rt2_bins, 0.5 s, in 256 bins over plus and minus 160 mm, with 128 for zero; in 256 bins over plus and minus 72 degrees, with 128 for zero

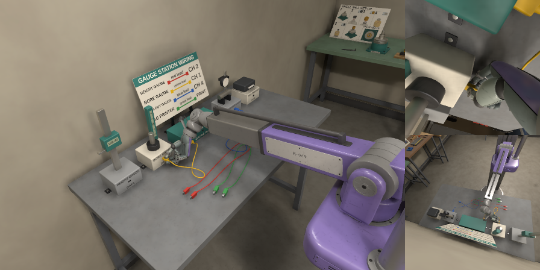R 819 80 901, 28 95 -13, -15 -8 -98, 4, tips 17 51 118, 21 71 123, 4 68 124, -8 25 74, -19 28 73. Base. Camera 19 686 1720, 56 -59 -58, -76 -65 -6

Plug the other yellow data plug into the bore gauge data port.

0 122 129 128 128 128 128 255 128 128 128 128 128 128 128 128 128 128 128 128 128 128 128 128 128 128
